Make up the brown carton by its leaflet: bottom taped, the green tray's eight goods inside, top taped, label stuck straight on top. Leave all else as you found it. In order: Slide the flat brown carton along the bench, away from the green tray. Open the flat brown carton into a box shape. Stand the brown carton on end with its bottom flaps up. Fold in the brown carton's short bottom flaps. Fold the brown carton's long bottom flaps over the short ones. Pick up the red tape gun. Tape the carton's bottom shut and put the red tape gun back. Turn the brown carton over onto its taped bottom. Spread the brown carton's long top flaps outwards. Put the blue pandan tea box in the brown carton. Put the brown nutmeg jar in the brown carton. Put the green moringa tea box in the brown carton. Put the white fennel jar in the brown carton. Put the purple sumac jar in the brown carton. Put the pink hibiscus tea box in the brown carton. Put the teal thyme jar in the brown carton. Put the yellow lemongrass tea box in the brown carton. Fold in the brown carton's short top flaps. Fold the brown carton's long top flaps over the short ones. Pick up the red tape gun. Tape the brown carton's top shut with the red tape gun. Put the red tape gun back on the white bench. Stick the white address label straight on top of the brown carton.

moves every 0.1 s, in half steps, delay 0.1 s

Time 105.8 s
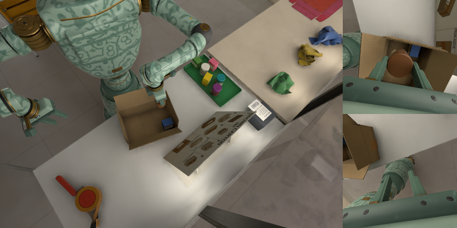C567 R393687322523597513416526452040e314644342 L495707355513599505535500406054e538655405

L502586506
L504576508
L506568508
L510560509e503528512
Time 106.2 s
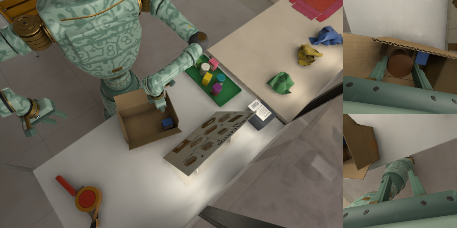C567 R393687322523596513416526452040e314644342 L495723357513599505535500406054e537663407

L514552507e505516510
L512544505e504508508
L508536502e500508506
L504528502
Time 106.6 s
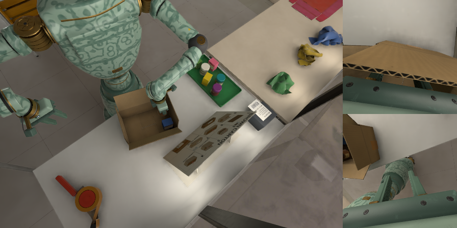C567 R394687322523596513416526452040e314644342 L498735358513599505535500406054e537668409

L500522502500500500509
L500512500
hold
hold
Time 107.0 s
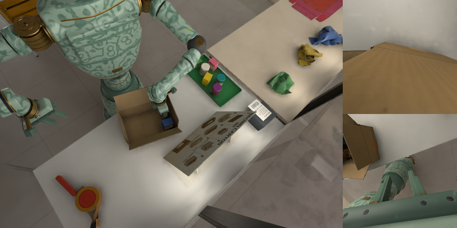C567 R393687322523596513416526452040e314644342 L498741358513599505535500406063e536670410

hold
hold
L500482502
L498462500
L496436498
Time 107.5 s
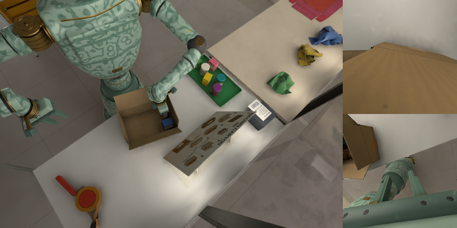C567 R393687322523596513416526452040e314644342 L498739358513599505535500406063e537669410

L494416496
L490402493
L488398491
L492398498500504502500
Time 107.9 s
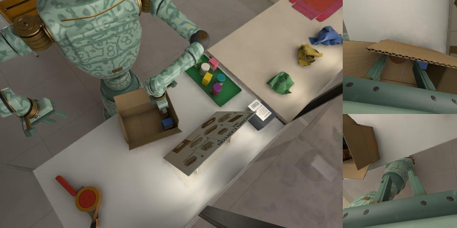C567 R393687322523596513416526452040e314644342 L497719357513599505535500406063e539656407

L501402512500510502500
L523432543500524504500
L544466571500538508500
L555490585499544510500
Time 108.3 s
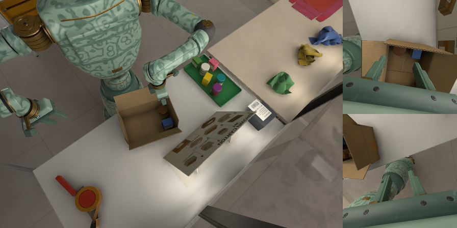C567 R393688322523596513416526452040e314644342 L499702362511599503523500403063e546647416

L559504588500544508500
L557512587502542506500
L557518589504540506500
L559522588504536506500
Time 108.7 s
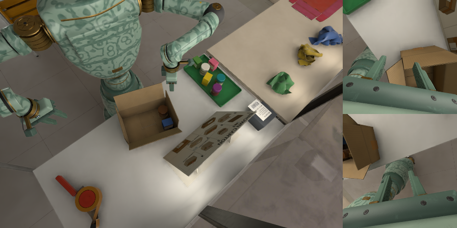C567 R393687322523596513416526452040e314644342 L512702381505600500490500400063e555647442

L559524588506536506500
L557526587506536506500
L557528585504534506500
L557526585504534504500
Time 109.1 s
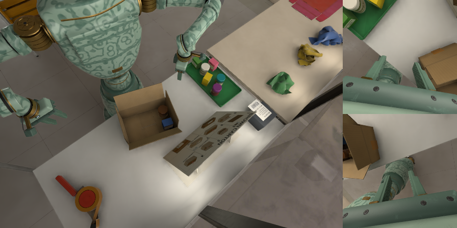C567 R393687322523596513416526452040e314644342 L523707398500600502466502406063e555647462

L557526585506534504500
L557526585506534504500
L559526586504536504500
L559526586504536504500
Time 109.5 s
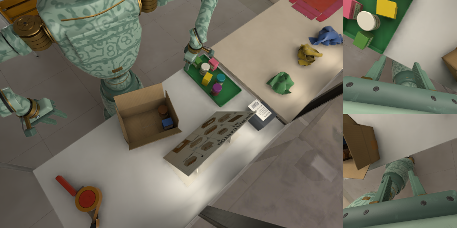C567 R393687322523596513416526452040e314644342 L537714419496600505441502420063e547646489

L557526585506536504500
L557526584506534504500e467494554
L553524579504532504500e467496546
L541518560504524504500
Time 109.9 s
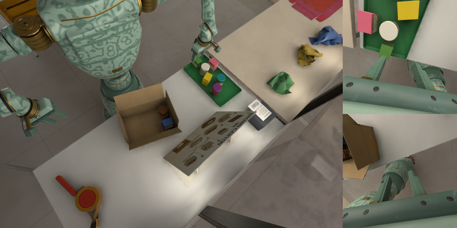C567 R393687322523596513416526452040e314644342 L550720438493599510422501438063e540644502

L526510540504516502500
L515504517502508500500
hold
L500500500
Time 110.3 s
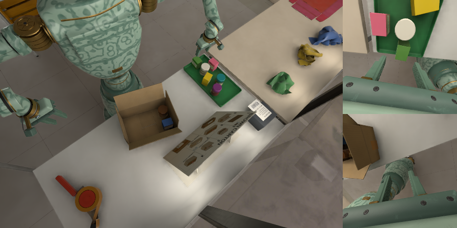C567 R393687322523596513416526452040e314644342 L555722445492599512416500446063e538643503

hold
hold
hold
L494514504
L490532505
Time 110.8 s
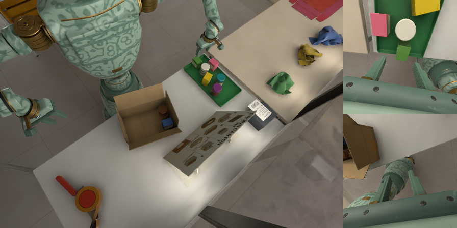C567 R393687322523596513416526452040e314644342 L554723445493599512416500446063e538643503

L488546505500498500500
L488556507500496500497
L490556505
L496548502498500500497
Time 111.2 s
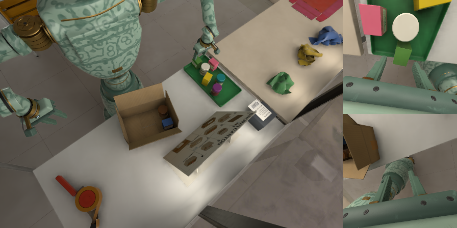C567 R393687322523596513416526452040e314644342 L552734447492599512417500445060e540644502

L500540500
L498530500500500500497
L498516502
L500504502500500500497
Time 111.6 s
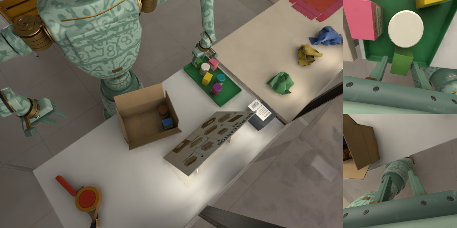C567 R394687322523597513416526452040e314644342 L551742447492599512417500445054e542645498

L500500500
L500500500498500500497
hold
L500498500500500500497
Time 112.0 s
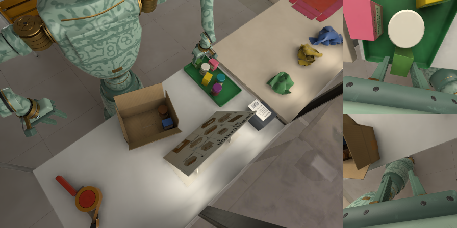C567 R393687322523596513416526452040e314644342 L551742447492599511417500444048e542645498

hold
L500498500500500500497
hold
L500500500500500500497
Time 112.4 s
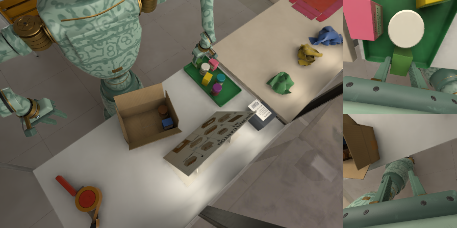C567 R393687322523596513416526452040e314644342 L551742447492599512417500444042e542645498

hold
L500500500500500500497
hold
hold
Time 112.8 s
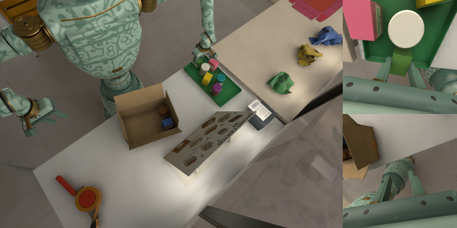C567 R393687322523596513416526452040e314644342 L552742447492599512417500444037e542645498

hold
L500482500
L500462502
L498436502e478494531
L498416500500502500500e474496533
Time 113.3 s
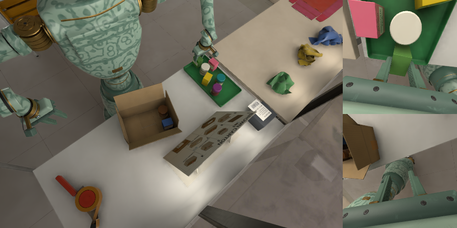C567 R394687322523597513416526452040e314644342 L551734447492599511417500444037e540644502

L494404494500504500500
L489402487502510500500
L476420469502520500500
L463444450500530500500
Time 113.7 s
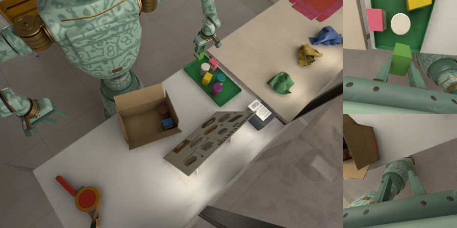C567 R393687322523597513416526452040e314644342 L550716444493599512414500449037e536642506

L457462441500536500500
L455470441502538500500
L455472441502538500500
L455474441500538502500
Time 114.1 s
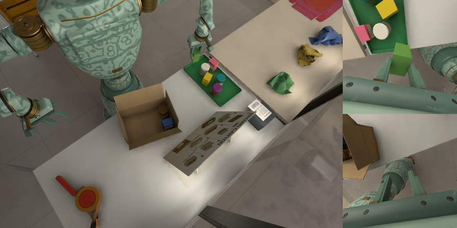C567 R393687322523597513416526452040e314644342 L539707430498599514402501478037e545644494

L457474441500536502500
L457472443500536500500
L457472441500536500500
L455472441500536500500e527500417
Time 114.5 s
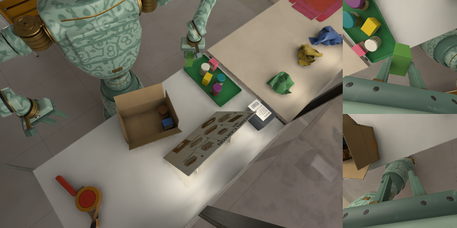C567 R393687322523597513416526452040e314644342 L530701417501599514400500506037e552646478

L455472441500538502500e521492413
L457472443500538502500
L457474443500536500500
L455472441498536500500
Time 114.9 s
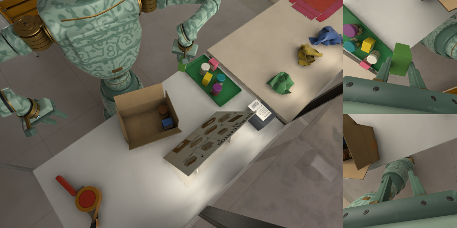C567 R393687322523597513416526452040e314644342 L522696406504599514405500531037e555645463

L455474439498536500500
L453476439500536500500
L452482435500536502500
L448488429500536502500
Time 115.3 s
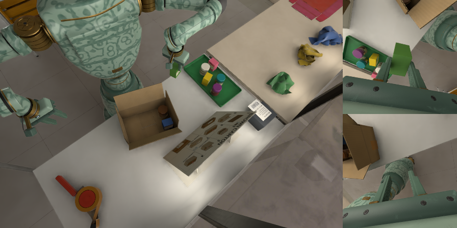C567 R393687322523597513416526452040e314644342 L510690390508599512419500559037e554641437

L442494422500536500500
L437498416498536500500
L437502414498536500500
L437504414498536500500
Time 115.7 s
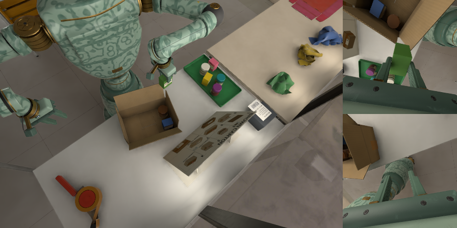C567 R393687322523597513416526452040e314644342 L499689374511599510436500577037e548639420

L437504414498536502500
L437510416498534502500
L446532431498528500500e446520439
L461560450498522500500
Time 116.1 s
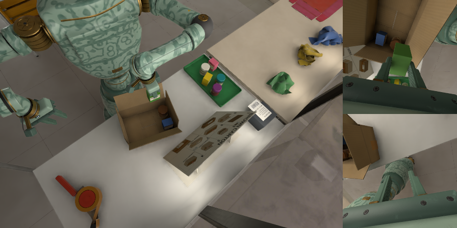C567 R393687322523597513416526452040e314644342 L485691356513599506458500591037e535637401

L479586475
L494600494
L500600504
L500592508
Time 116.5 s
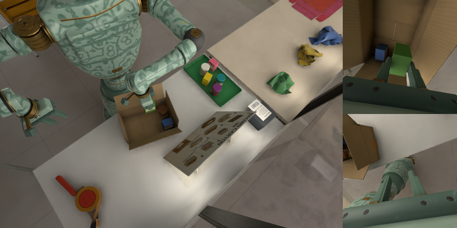C567 R394687322523597513416526452040e314644342 L481713351513599505464500593037e529651395

L502582508
L506572508e499552510
L512562509
L514554507
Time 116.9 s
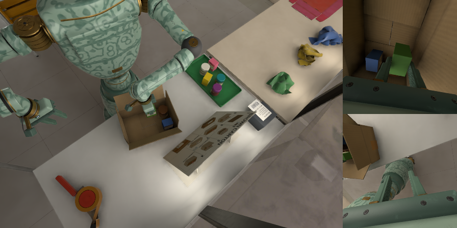C567 R393687322523596513416526452040e314644342 L482730353513599505464500593037e528662397

L512546505
L508540504
L506532502
L502522502500500500509
